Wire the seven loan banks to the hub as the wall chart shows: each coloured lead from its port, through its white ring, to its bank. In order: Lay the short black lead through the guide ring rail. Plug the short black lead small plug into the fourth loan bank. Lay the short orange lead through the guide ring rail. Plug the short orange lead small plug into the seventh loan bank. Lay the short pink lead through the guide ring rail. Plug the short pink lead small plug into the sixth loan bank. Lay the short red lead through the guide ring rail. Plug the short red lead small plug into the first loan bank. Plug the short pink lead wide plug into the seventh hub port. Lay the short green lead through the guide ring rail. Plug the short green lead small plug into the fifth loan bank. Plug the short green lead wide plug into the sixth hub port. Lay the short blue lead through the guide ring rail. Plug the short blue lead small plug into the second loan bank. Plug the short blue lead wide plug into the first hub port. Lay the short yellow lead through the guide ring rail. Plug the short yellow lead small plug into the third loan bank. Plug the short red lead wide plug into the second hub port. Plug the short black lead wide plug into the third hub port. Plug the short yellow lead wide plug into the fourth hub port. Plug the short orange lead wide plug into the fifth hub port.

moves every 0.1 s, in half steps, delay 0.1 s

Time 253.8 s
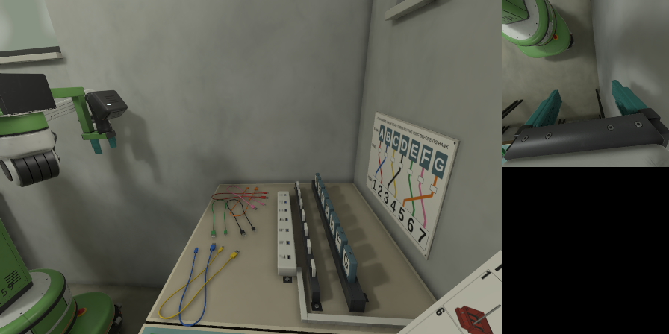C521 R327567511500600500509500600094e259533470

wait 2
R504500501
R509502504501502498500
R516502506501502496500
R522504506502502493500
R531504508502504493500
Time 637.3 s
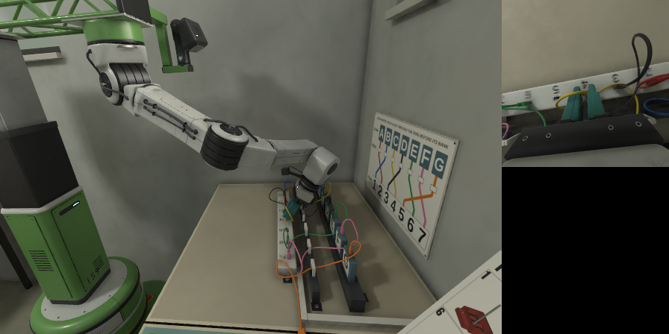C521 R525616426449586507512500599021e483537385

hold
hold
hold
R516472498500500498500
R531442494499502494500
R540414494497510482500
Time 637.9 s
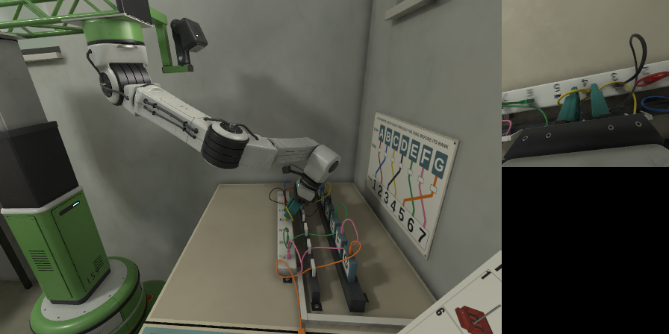C521 R528610426451587507513500599023e484534384

R534406487494520470500e482452437
R518416456491536465500e451458407
R498438422489550466500e421474392
R481466395491556473500e403492397
R472486383494558483500e399502412
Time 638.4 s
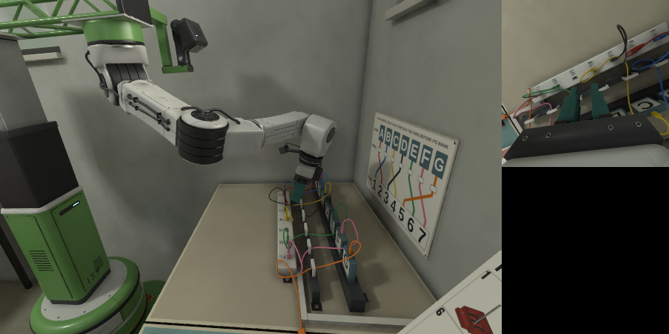C521 R531592411479597510546500589023e469525361

R467496380493558489500e401506428
R467496378491558490500e404504440
R467496380489558490500e408502449
R469496378488558493500e413502458
R469496380488558493500e421498467
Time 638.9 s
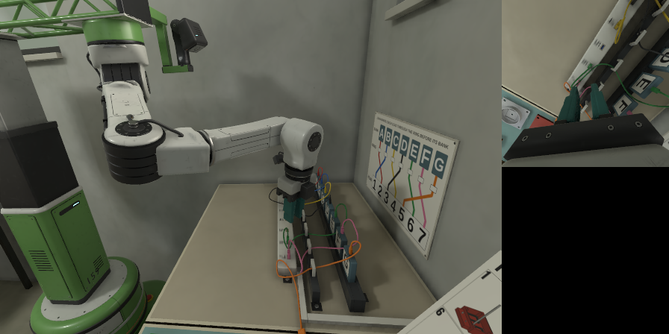C521 R523591383493599510581500558023e449526348

R469498380488558495500
R474508385489554497500
R483520393489548497500
R494538406491538498500e481512499
R502552419496528499500
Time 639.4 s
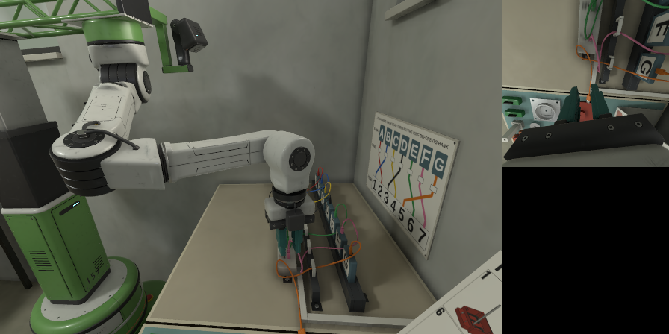C521 R517595351500600501599500511023e431528343

R511562429498522500500
R513564437498520500500
R515566438498518500500
R514560443500518500500e530520519
R509540465e521508511
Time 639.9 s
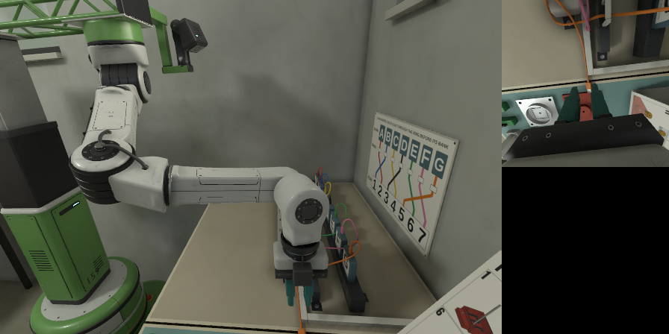C521 R520611334499600501600501492023e437535347

hold
R502500500498500499500
R500498500
hold
R499514502500500492497
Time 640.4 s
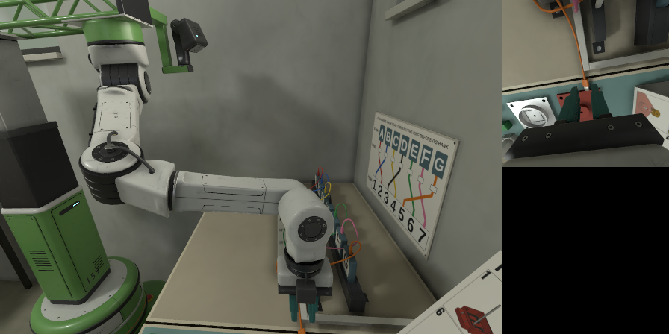C521 R520613332500600500600500490023e438535347

R497540505498500478500
R496554507497500472500
R498548507498500478500
R501536504499500488500
R504528499e500510508
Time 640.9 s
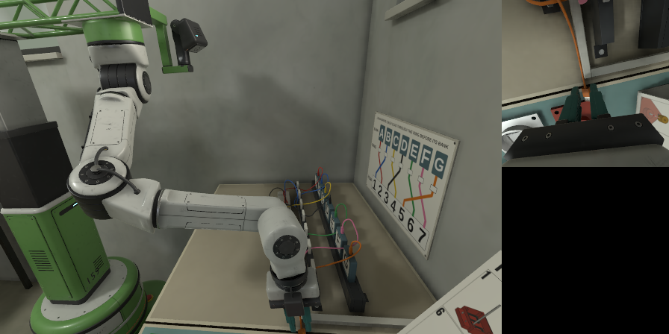C521 R520624333517599499598483490020e428545350

R504520499
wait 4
R500500500500500500497
hold
hold
hold
